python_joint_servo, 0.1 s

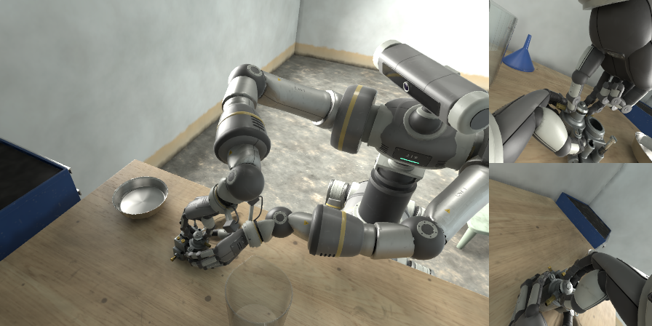R joints -18 131 44 95 77 -89 113, 714 -391 80, 1 -4 -100, 26 -97 4, 21, tips 13 23 104, 20 57 105, 5 56 105, -8 34 53, -18 33 48. L joints 107 -19 -88 58 9 -35 147, 712 -396 42, 10 -93 -34, -99 -10 0, 55, tips 13 -13 104, 18 -80 105, 4 -80 105, -10 -70 101, -23 -72 92. Torso joints 121. Camera 1094 -89 669, -70 -35 -62, -46 89 2
right.servo_j([-0.307, 2.287, 0.773, 1.652, 1.343, -1.555, 1.972])
right.gripper.move(0.021)
right.move_thumb(0.013, 0.023, 0.104)
right.move_index(0.020, 0.057, 0.105)
right.move_middle(0.005, 0.056, 0.105)
right.move_ring(-0.008, 0.034, 0.053)
right.move_little(-0.018, 0.033, 0.048)
left.servo_j([1.874, -0.340, -1.531, 1.018, 0.152, -0.612, 2.563])
left.gripper.move(0.055)
left.move_thumb(0.013, -0.013, 0.104)
left.move_index(0.018, -0.080, 0.105)
left.move_middle(0.004, -0.080, 0.105)
left.move_ring(-0.010, -0.070, 0.101)
left.move_little(-0.023, -0.072, 0.092)
torso.move(0.121)

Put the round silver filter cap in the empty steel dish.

right.servo_j([-0.280, 2.236, 0.765, 1.703, 1.292, -1.477, 1.849])
right.gripper.move(0.005)
right.move_thumb(0.013, 0.026, 0.104)
right.move_index(0.020, 0.055, 0.105)
right.move_middle(0.005, 0.053, 0.104)
right.move_ring(-0.008, 0.034, 0.052)
right.move_little(-0.018, 0.033, 0.047)
left.servo_j([1.873, -0.341, -1.530, 1.017, 0.151, -0.612, 2.565])
left.gripper.move(0.040)
left.move_thumb(0.019, -0.054, 0.090)
left.move_index(0.017, -0.048, 0.101)
left.move_middle(0.004, -0.061, 0.102)
left.move_ring(-0.010, -0.066, 0.101)
